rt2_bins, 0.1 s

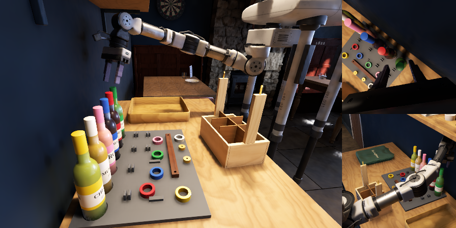R 954 153 274, 25 27 -93, 74 -67 1, 52. Base. Camera 847 864 427, -17 -90 -40, -98 18 2

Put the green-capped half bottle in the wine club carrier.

0 128 128 120 129 128 128 135 128 128 128
